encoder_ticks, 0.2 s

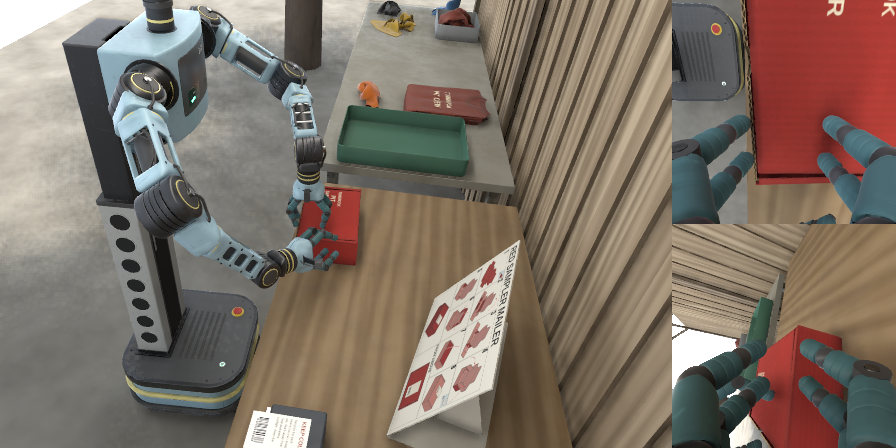R joints 61 61 -119 92 -117 -40 -19, 485 -192 900, 65 73 -21, 13 -38 -92, 27, tips 19 -22 131, 19 21 131, -19 21 131, -19 -21 131. L joints 63 2 -91 77 61 -82 -103, 420 -70 883, 4 0 -100, 100 0 4, 59, tips 18 40 131, 19 -36 131, -19 -35 131, -19 39 131. Torso joints 794. Base. Camera 528 -1197 1770, -2 78 -62, 100 7 6
2737,2742,699,3090,715,1595,1835,27,19,-22,131,19,21,131,-19,21,131,-19,-21,131,2762,2073,1018,2921,2748,1118,875,59,18,40,131,19,-36,131,-19,-35,131,-19,39,131,794,0,0,2048

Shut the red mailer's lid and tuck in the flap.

2737,2743,700,3091,715,1595,1832,27,19,-22,131,19,21,131,-19,21,131,-19,-21,131,2787,2107,1077,2988,2789,1058,966,44,18,32,130,19,-26,130,-19,-25,130,-19,28,130,794,0,0,2048
